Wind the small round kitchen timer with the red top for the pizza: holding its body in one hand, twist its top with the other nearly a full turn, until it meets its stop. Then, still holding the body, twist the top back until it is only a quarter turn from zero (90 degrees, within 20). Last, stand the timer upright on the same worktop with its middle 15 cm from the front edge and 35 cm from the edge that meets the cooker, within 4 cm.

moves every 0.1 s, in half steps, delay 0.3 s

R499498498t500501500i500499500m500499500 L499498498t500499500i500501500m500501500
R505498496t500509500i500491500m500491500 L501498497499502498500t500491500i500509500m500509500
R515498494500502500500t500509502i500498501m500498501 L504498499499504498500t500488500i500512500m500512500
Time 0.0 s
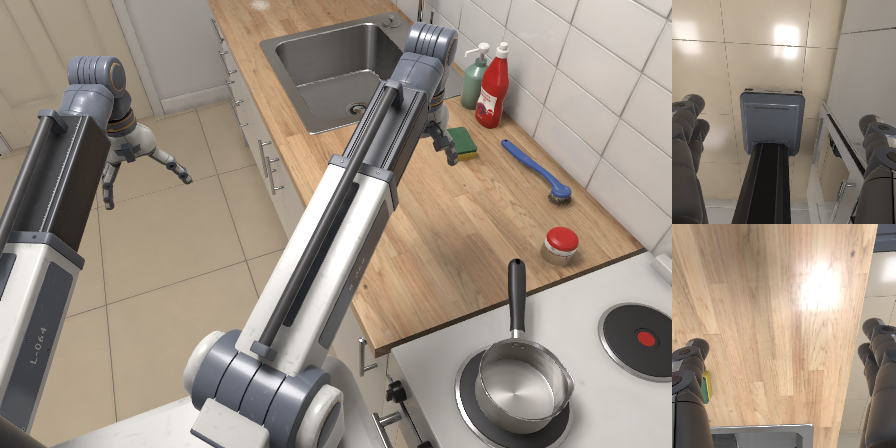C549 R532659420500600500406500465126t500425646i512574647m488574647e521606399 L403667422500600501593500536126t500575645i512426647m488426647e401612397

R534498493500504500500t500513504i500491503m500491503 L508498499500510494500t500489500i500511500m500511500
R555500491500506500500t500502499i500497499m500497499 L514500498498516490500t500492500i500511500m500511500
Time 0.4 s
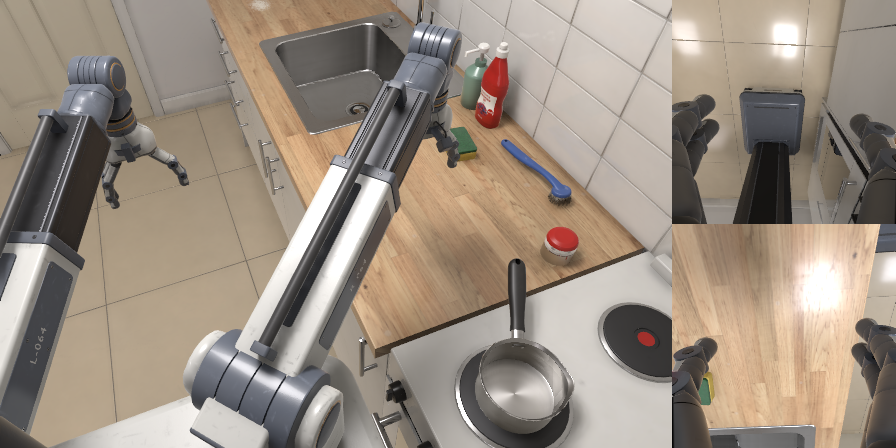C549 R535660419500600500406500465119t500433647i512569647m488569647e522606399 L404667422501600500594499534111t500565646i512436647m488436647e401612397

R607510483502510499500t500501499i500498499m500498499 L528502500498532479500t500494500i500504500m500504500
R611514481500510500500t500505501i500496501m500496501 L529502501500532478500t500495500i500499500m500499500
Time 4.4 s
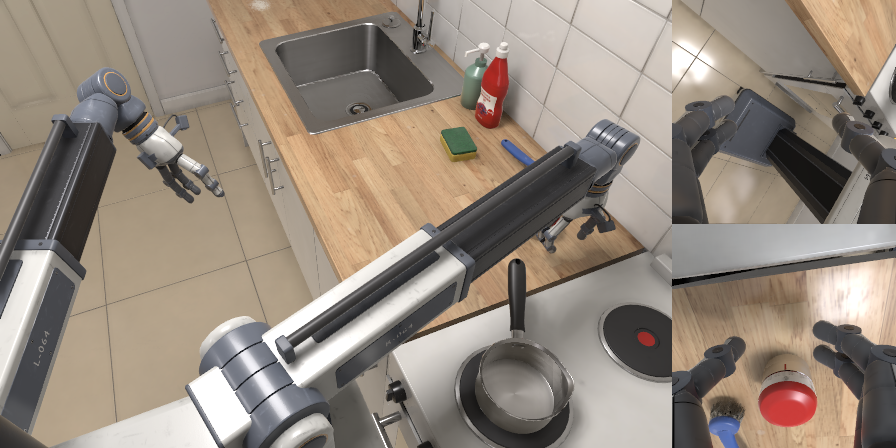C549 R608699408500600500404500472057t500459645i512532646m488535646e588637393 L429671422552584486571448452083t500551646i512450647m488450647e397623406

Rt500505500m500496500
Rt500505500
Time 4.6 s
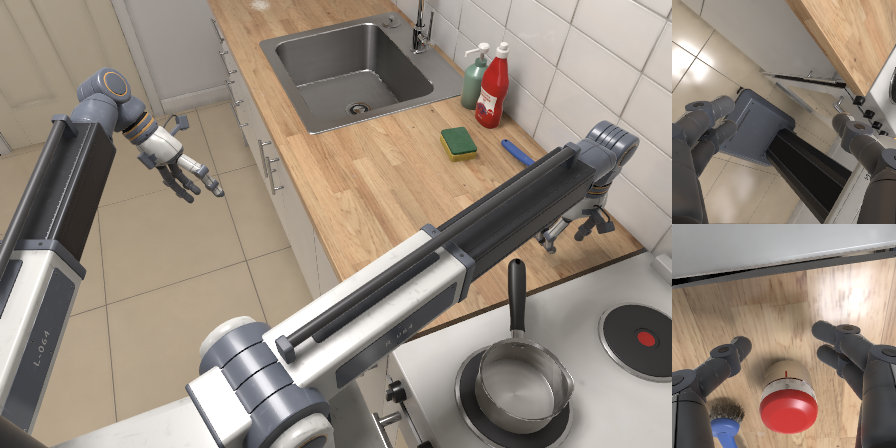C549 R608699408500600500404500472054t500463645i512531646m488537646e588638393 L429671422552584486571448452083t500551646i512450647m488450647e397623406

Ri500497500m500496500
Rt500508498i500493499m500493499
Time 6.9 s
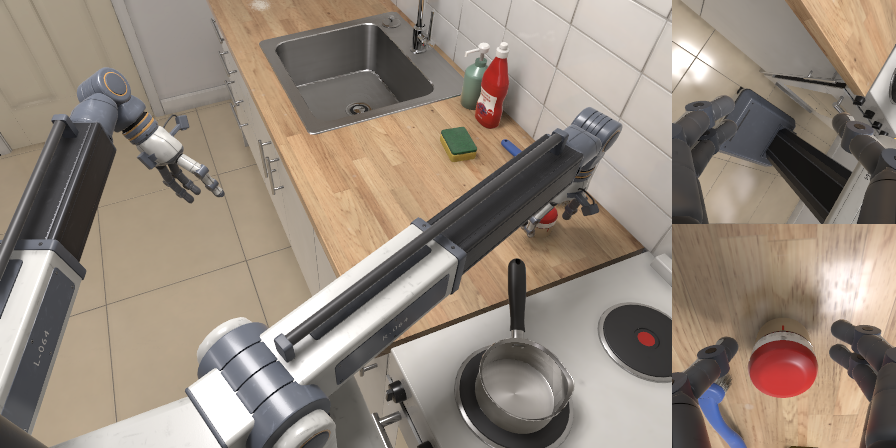C549 R604700421498600505407500464079t500451646i512547646m488548646e586638402 L429671423552584486571448452083t500551646i512450647m488450647e397623406

R495496509
hold
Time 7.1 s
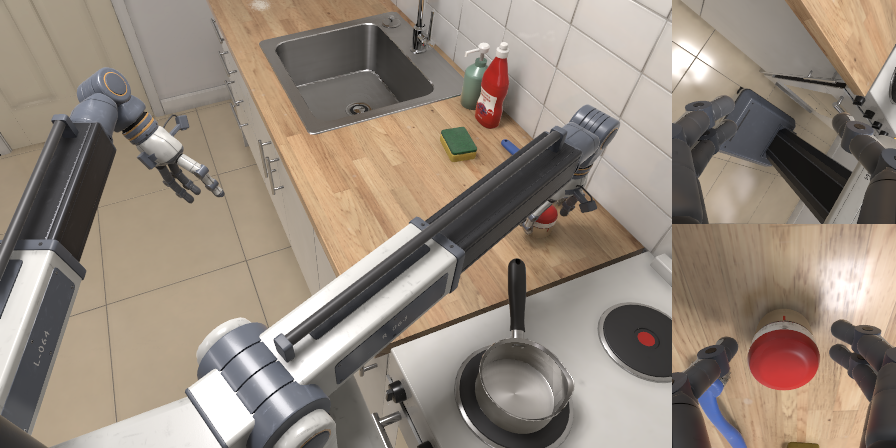C549 R604700423498600506407500463079t500451646i512547646m488548646e585638404 L429671422552584486571448452083t500551646i512450647m488450647e397623406

hold
R497496499
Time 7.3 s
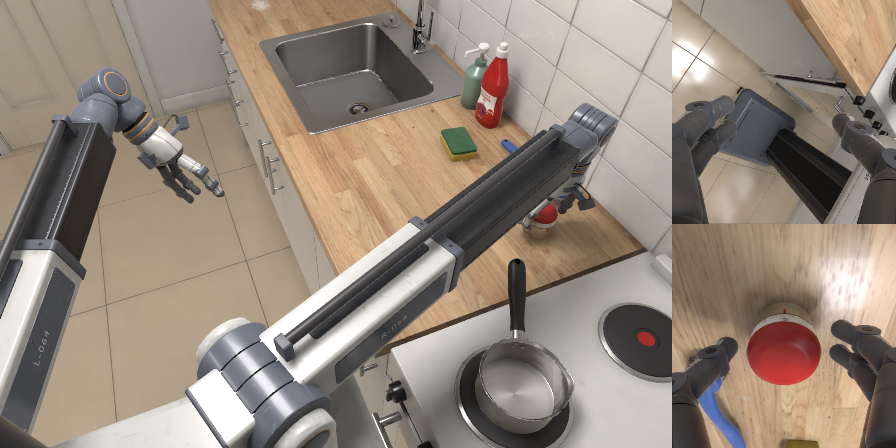C549 R603700425497600507407500463079t500451646i512547646m488548646e585638405 L429671423552584486571448452083t500551646i512450647m488450647e397623406

hold
hold
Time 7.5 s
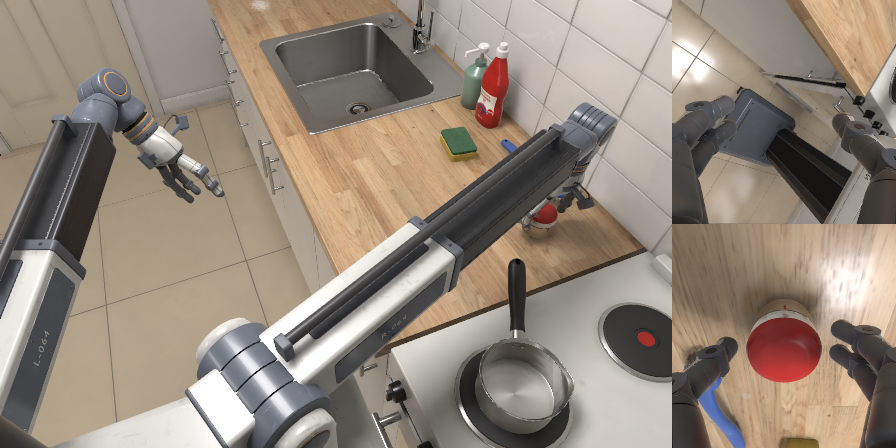C549 R603700425497600507407500463079t500451646i512547646m488548646e585638405 L429671423552584486571448452083t500551646i512450647m488450647e397623406

hold
R499496498503498501500t500509500i500491500m500491500
Rt500513500i500487500m500488500
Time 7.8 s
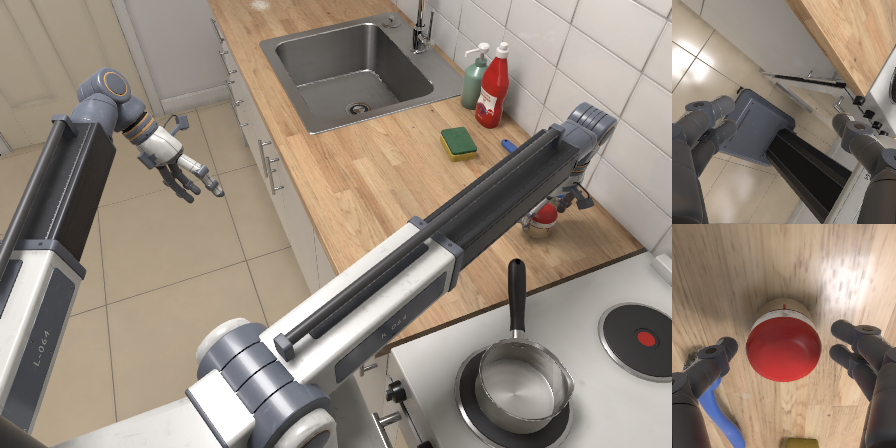C549 R603700426497600507407500463079t500451646i512547646m488548646e585638405 L429671423552584486571448452083t500551646i512450647m488450647e397623406

R497498499503500501500i500488500m500488500
Rt500511500i500489500m500489500
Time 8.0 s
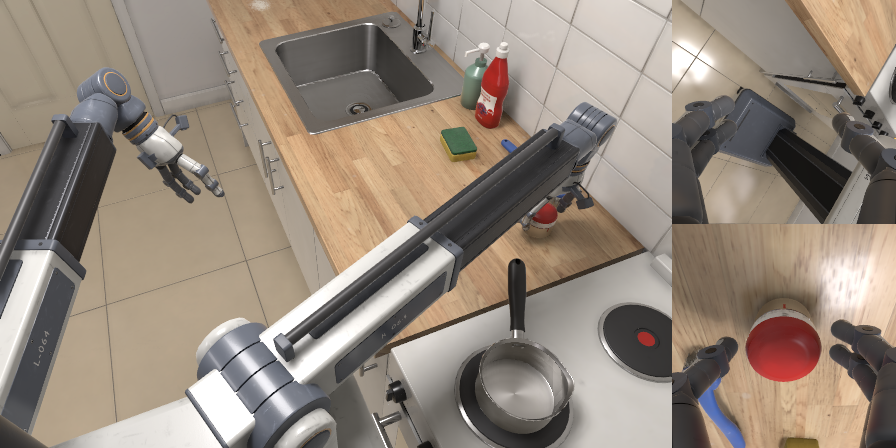C549 R603700426497600507407500463079t500451646i512547646m488548646e585638405 L429671423552584486571448452083t500551646i512450647m488450647e397623406

Rt500502500i500499500m500499500
Rt500506499i500497500m500496500
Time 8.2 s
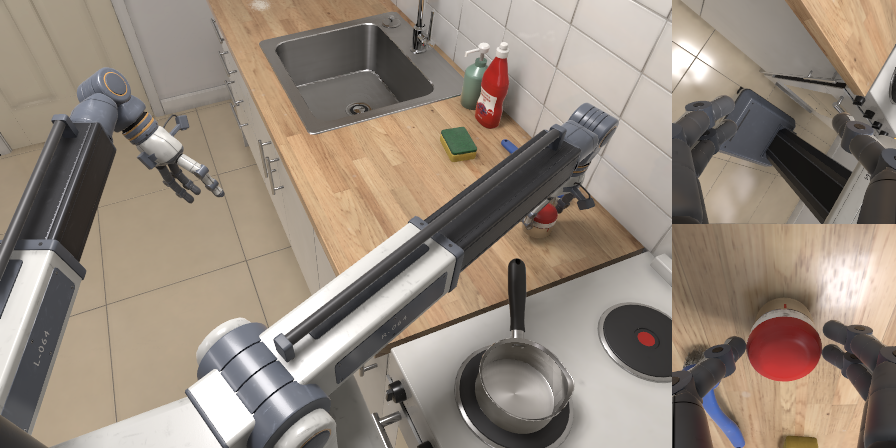C549 R603699426496600508408500462061t500460646i512538646m488539647e585638405 L429671422552584486571448452083t500551646i512450647m488450647e397623406

Rt500512498i500493499m500493499
Rt500512497i500492498m500492498
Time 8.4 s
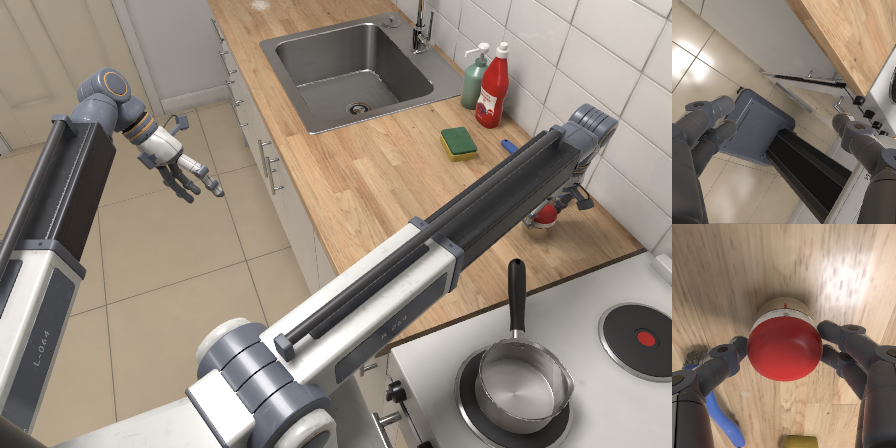C549 R603700426496600509407500462056t500463646i512536647m488536647e585638405 L429671422552584486571448452083t500551646i512450647m488450647e397623406

Rt500514497i500488498m500488498
Rt500514497
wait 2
R499494498 L506500498502502499500
R499492498 L516502498504504499500
R497486499 L527506498506510493500
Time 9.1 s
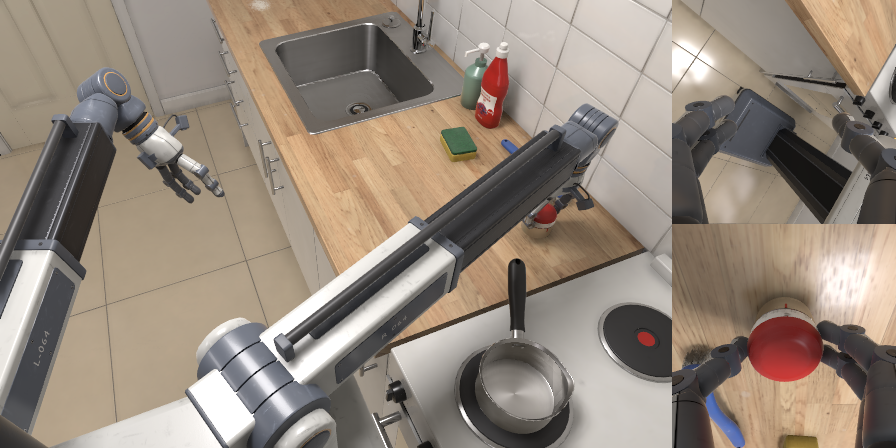C549 R603700426496600509407500462055t500464645i512535646m488536646e585639405 L429671422552584486571448452083t500551646i512450647m488450647e397623406

R495482498 L533508497508518488500
R490476496 L536510498510524483500
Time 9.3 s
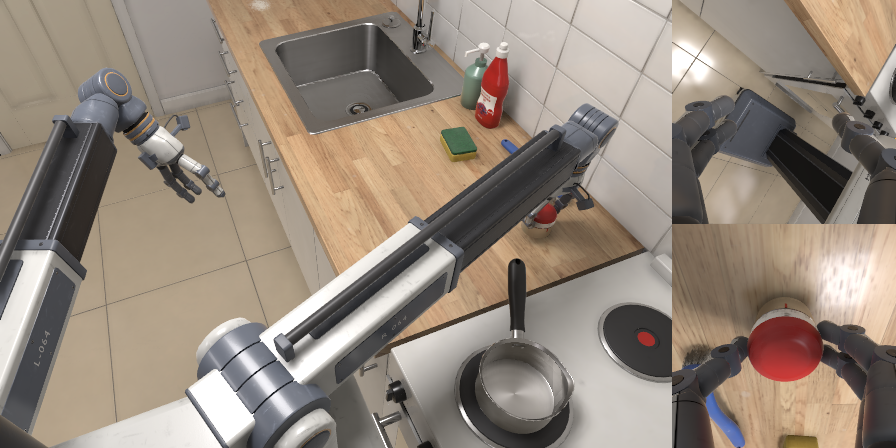C549 R603700426496600509407500462055t500464645i512535646m488536646e585638405 L429671423552584486570448451083t500551646i512450647m488450647e397623406

R486470493503498503500 L536510498513526478500
R475466491506498510500 L533510497514526475500
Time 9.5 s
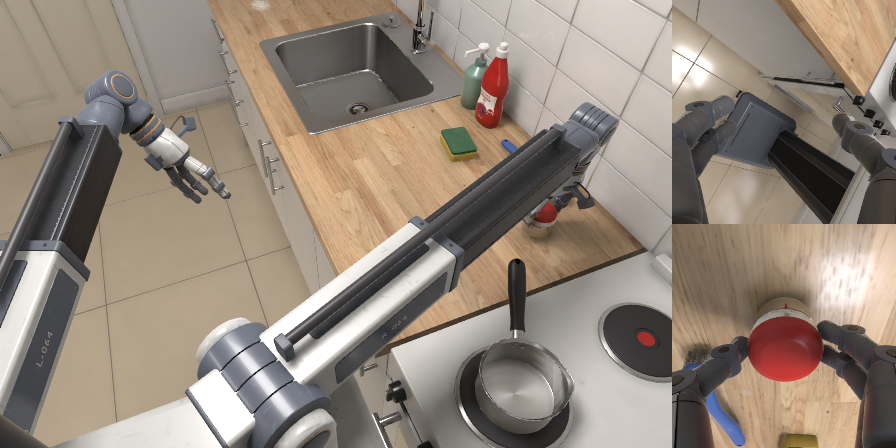C549 R603699426496600509407500462055t500464645i512535646m488536646e585638405 L433672422554583485567448447083t500551646i512450647m488450647e399624406

R465464488509498518500 L533508497516526474500
R456468488512498523500 L533508497517526474500
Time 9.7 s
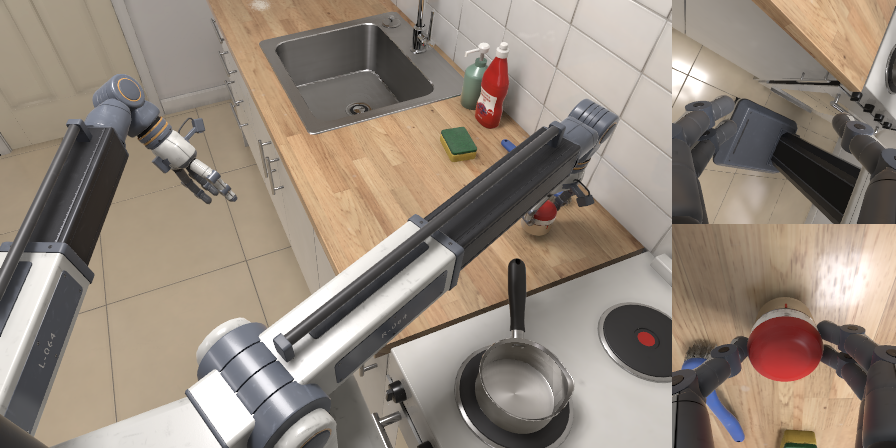C549 R601697426496600509407500462055t500464645i512535646m488536646e585636405 L437673422557580483558446439083t500551646i512450647m488450647e400626407

R453472485514498524500 L533508497517526474500
R448476484514498524500 L533510497517524474500
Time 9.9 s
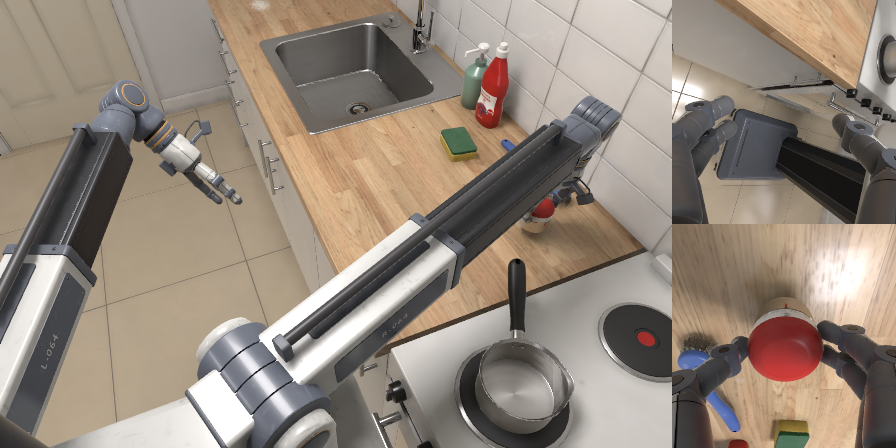C549 R599694425492599511408497461055t500464645i512535646m488536646e584634403 L441674422563576482547444432083t500551646i512450647m488450647e401629408

R441478483514496524500 L535508497519524473500
R435482483512496525500 L535508497519522473500
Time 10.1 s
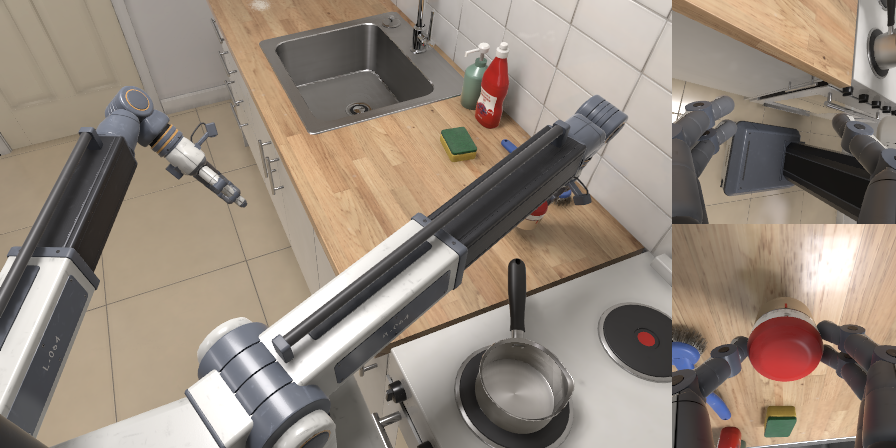C549 R595691424486598514408492461054t500464645i512535646m488536646e584632400 L444675422566572480538445426083t500551646i512450647m488450647e402632409

R432484482514494524500 L535508497519522473500
R430484481514494524500 L535508497520520470500
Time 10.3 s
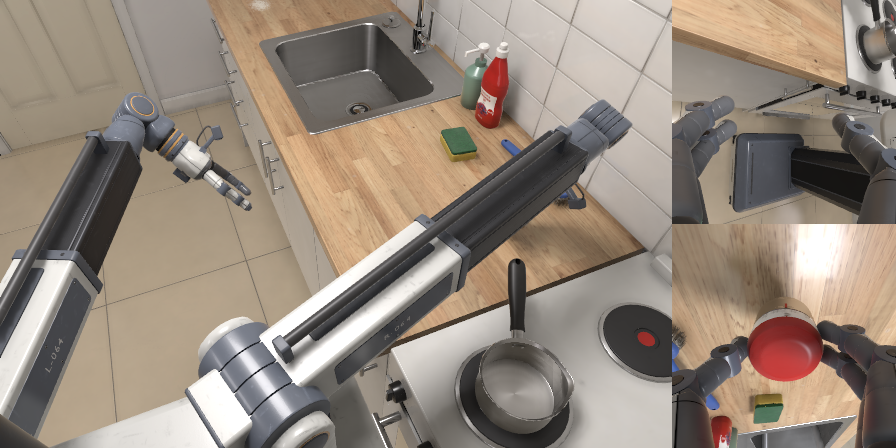C549 R588689423476595520410486459054t500464645i512535646m488536646e584632396 L448676422572566478524447419083t500551646i512450647m488450647e402636410

R427486480514494524500 L537510496520520470500
R426488482513494523500 L537510496523518471500
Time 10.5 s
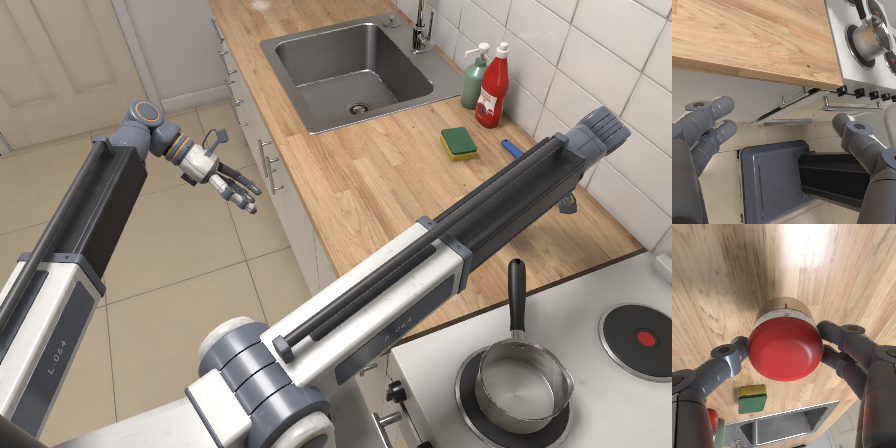C549 R581687422467591524412480457054t500464645i512535646m488536646e582632393 L452677422576560476512451414083t500551646i512450647m488450647e403639411

R426490482515494522500 L537510496523516471500
R426490482515494522500 L537508496522516469500
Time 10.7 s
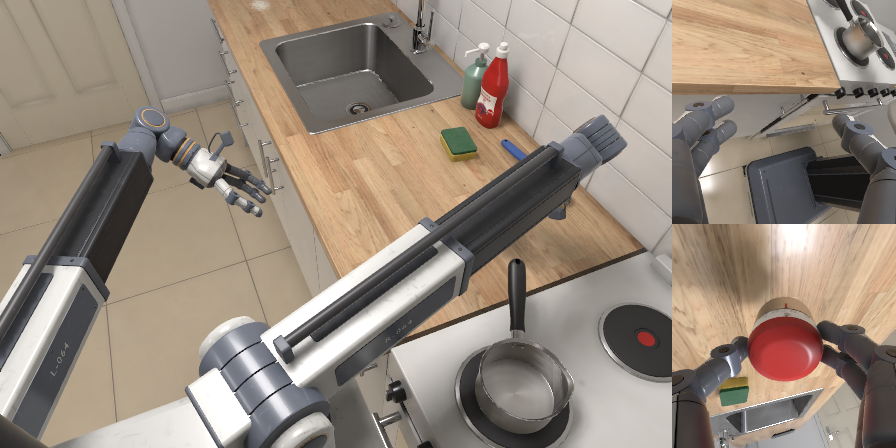C549 R574686420459587528415475454054t500464645i512535646m488536646e579633389 L456678422580554475501457410083t500551646i512450647m488450647e405643412

R425492481515496520500 L537508496522516469500
R425494481513496521500 L537508496522514469500
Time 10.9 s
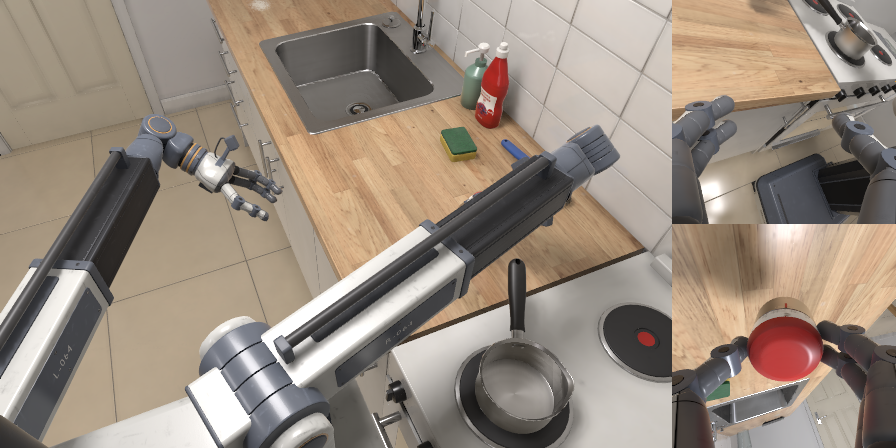C549 R568685419454583531417472452054t500464645i512535646m488536646e576635386 L459679421583550474493462408083t500551646i512450647m488450647e406647412

R425494481515496520500 L536508494522512469500
R426494482515494520500 L536508494524510469500
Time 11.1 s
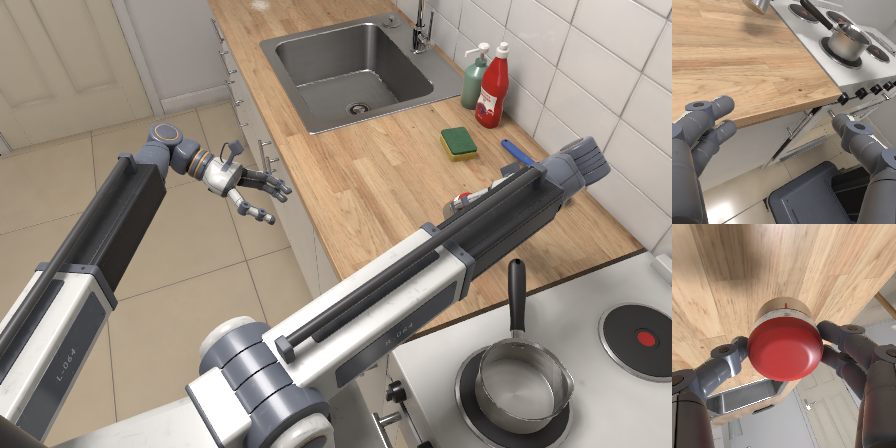C549 R559684417446577535421468448054t500464645i512535646m488536646e572637382 L464680421587541472482473405083t500551646i512450647m488450647e408652413

R425494481515496520500 L538508493524510469500
R426496482513496521500 L538508493524508469500
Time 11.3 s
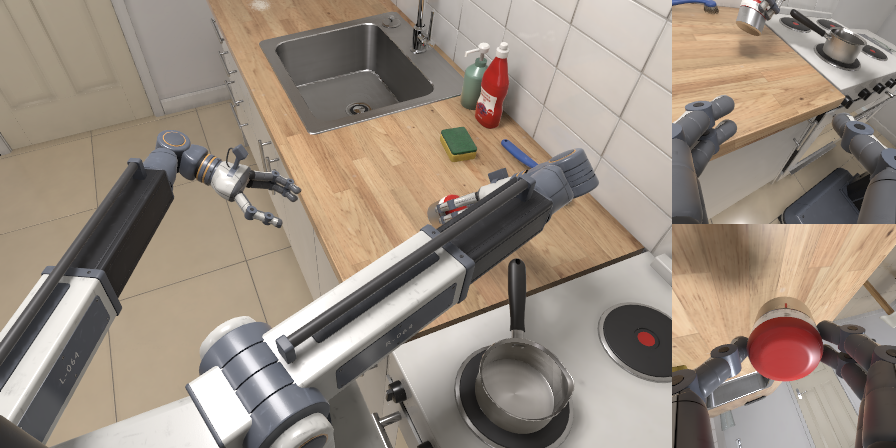C549 R553684416442573537423466446054t500464645i512535646m488536646e568639379 L468681421589536471477480405083t500551646i512450647m488450647e410656414

R425496481513496521500 L540508492524508469500
R424496483513496523500 L546508492524506469500
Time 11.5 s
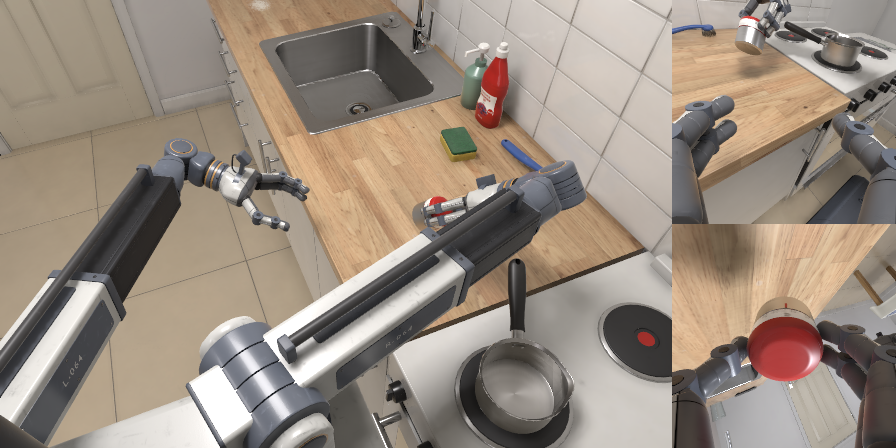C549 R544684414435565540427463442054t500464645i512535646m488536646e564642376 L473682420592527470470494405083t500551646i512450647m488450647e412661414

R426496482513498521500 L558510489523504471500
R433496484509498516500 L576512484514502481500
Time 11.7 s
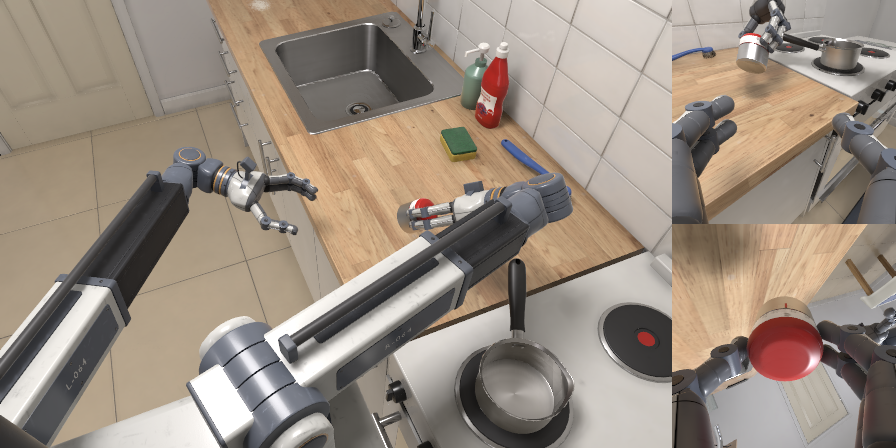C549 R538683413432560542429462440054t500464645i512535646m488536646e559645373 L476683420593521469468502405083t500551646i512450647m488450647e415665414

R442496485507498512500 L588512477505502491500
R452496487 L582510478501500497500
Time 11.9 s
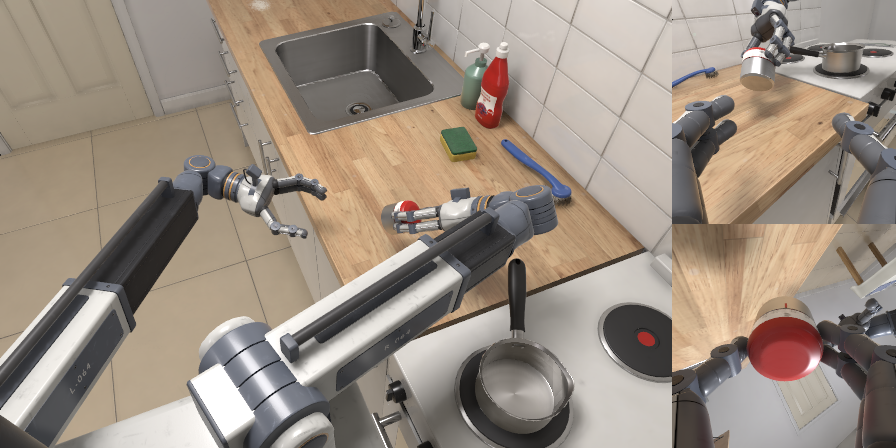C549 R530683412427553544433459438054t500464645i512535646m488536646e554649370 L480684419594513468466514407083t500551646i512450647m488450647e419670414

R461496490504500505500 L563506481
R471496492 L542502487
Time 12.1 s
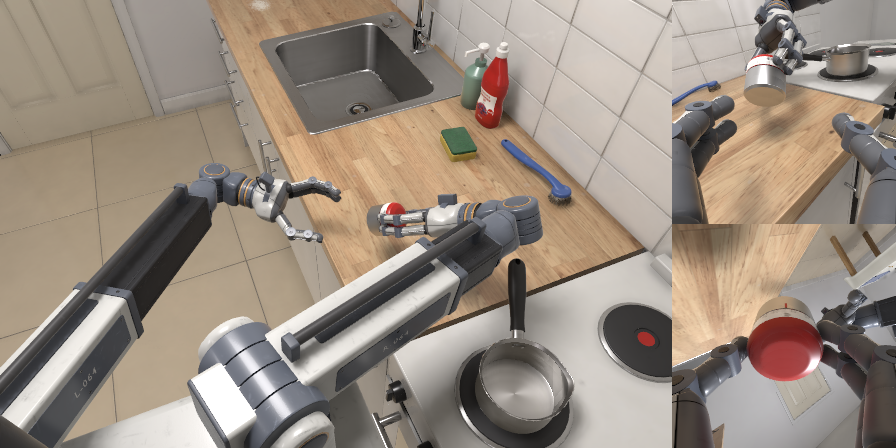C549 R523683411424547545436458436054t500464645i512535646m488536646e549651368 L488685418594508468467522408083t500551646i512450647m488450647e425674413

R483496494 L529500491
L517500493
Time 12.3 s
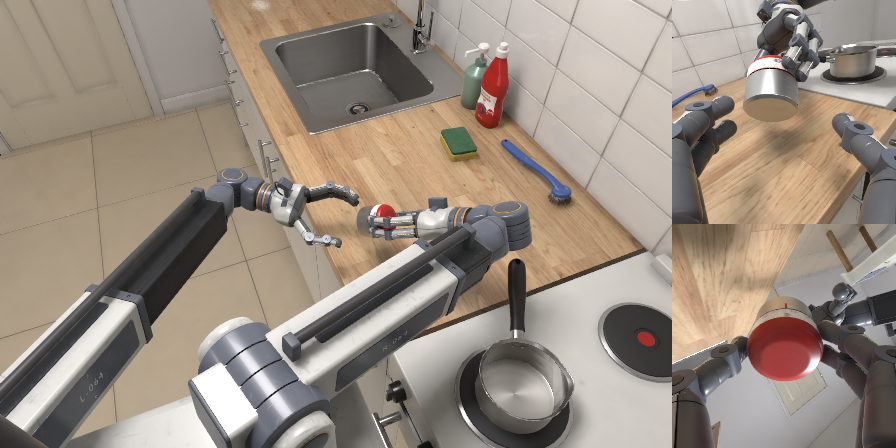C549 R517683409422543546438457435054t500464645i512535646m488536646e546653366 L498687415594507467467523409083t500551646i512450647m488450647e433676412

L509498494
R499496498500498500500
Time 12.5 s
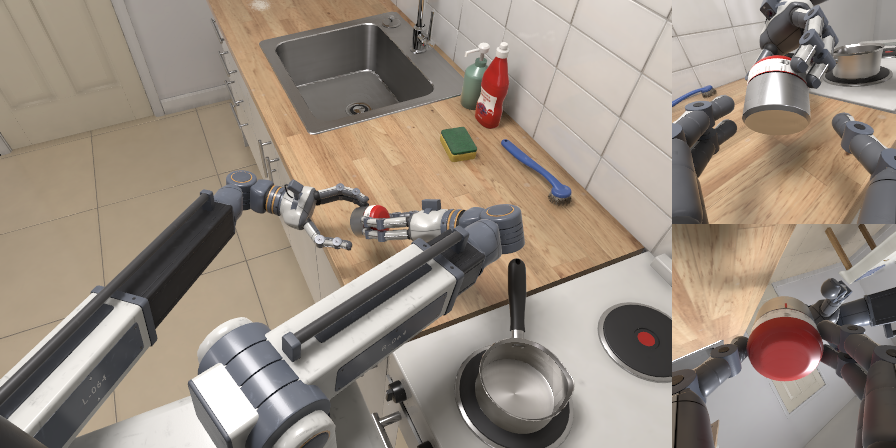C549 R514683409422542546438457434054t500464645i512535646m488536646e543653365 L503687414594507467467523408083t500551646i512450647m488450647e437676411

hold
hold
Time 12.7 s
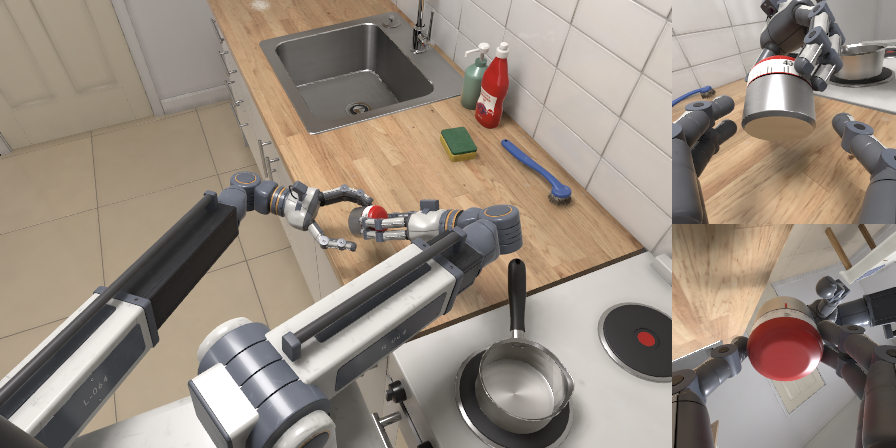C549 R514683409422542546438457434054t500464645i512535646m488536646e542653365 L504687413594507468467523408083t500551646i512450647m488450647e439676410

Rt500517497i500487498m500487498 L500496500t500496500i500503500m500503500
Rt500522495i500483497m500483497 L501494502t500488500i500511500m500511500
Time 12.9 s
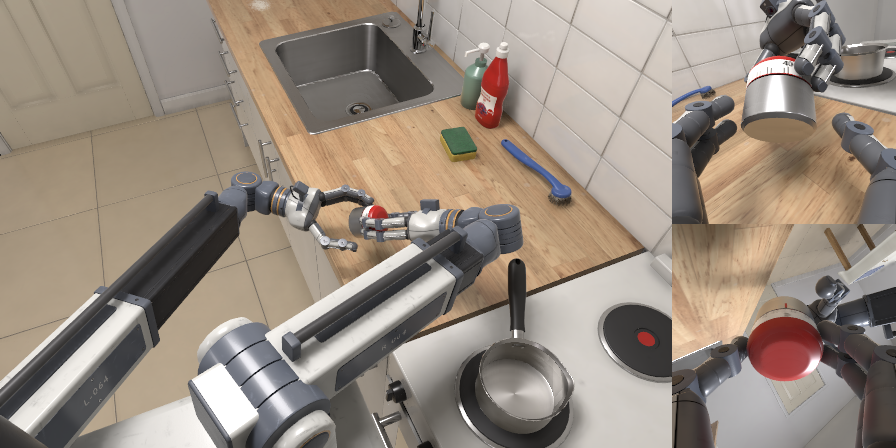C549 R514683409422542546438457434054t500464645i512535646m488536646e542653365 L505687413594507468467523408083t500551646i512450647m488450647e439676410

Rt500523494i500482496m500482496 L501492502
Li500511500m500511500
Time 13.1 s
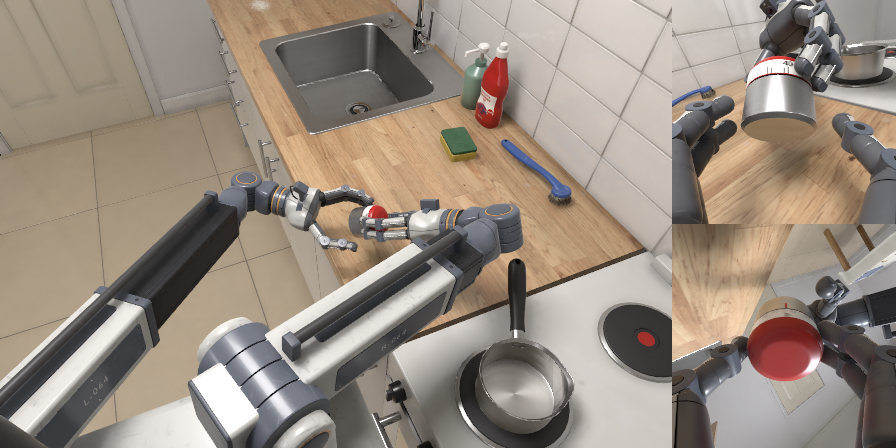C549 R514683409422542546438457434054t500464645i512535646m488536646e542653366 L504687413594507468467523408083t500551646i512450647m488450647e439676410

Lt500496500i500512500m500512500
L499496498t500490500i500512500m500512500
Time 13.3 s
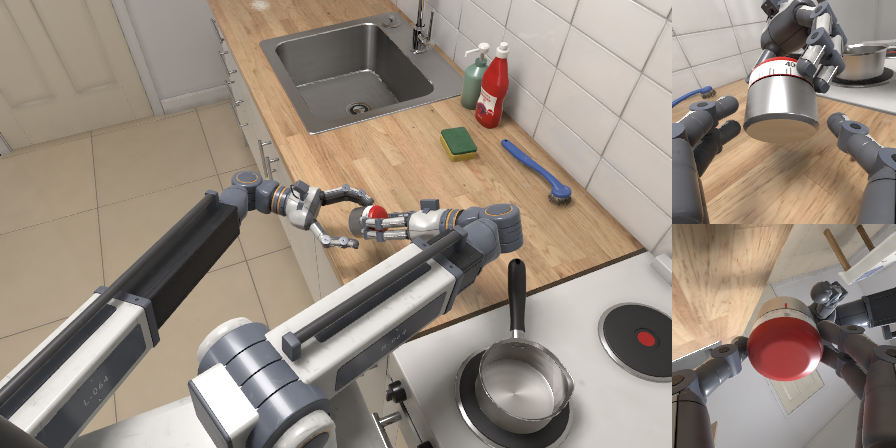C549 R514683409422542546438457434054t500464645i512534646m488535646e542653366 L505687414594507468467523408070t500544646i512456647m488456647e439676410

Lt500489500i500500499m500500499
Lt500492498i500505498m500505498
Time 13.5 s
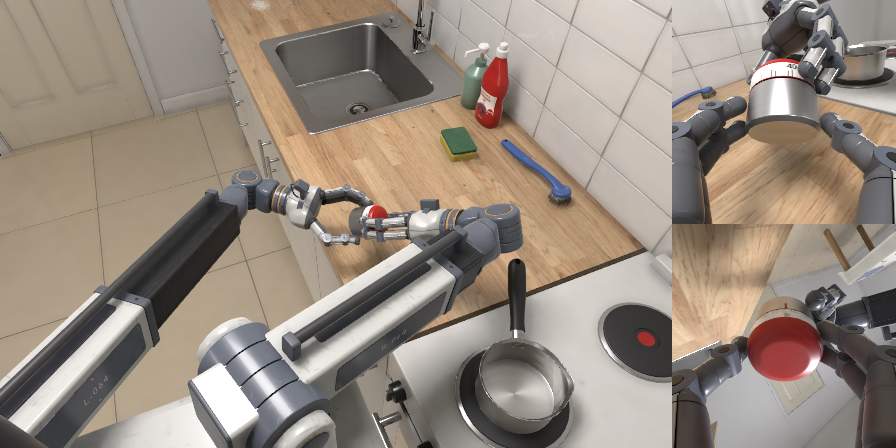C549 R514683409422542546438457434054t500464645i512534646m488535646e542653366 L505686414594507468467523408060t500540646i512462647m488462647e439676410

Lt500485496i500513497m500513497
Lt500479494i500521496m500521496
